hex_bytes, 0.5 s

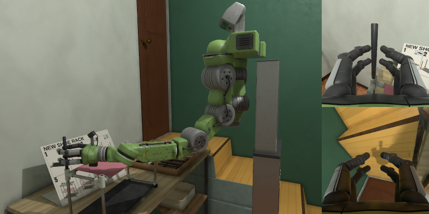R 429 428 1896, 0 86 50, -70 36 -62, 24, tips 18 -20 146, 18 20 146, -18 20 146, -18 -21 147. L -389 294 889, -99 0 12, 12 0 99, 20, tips 18 18 146, 18 -18 146, -18 -18 146, -18 18 146. Base. Camera 1373, 0 14 99, 100 3 0

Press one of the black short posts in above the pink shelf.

800800800800800800CFD8008008008008008008008008008008008007BA7F478C800800800D66800800800800800800800800800800800800800800800
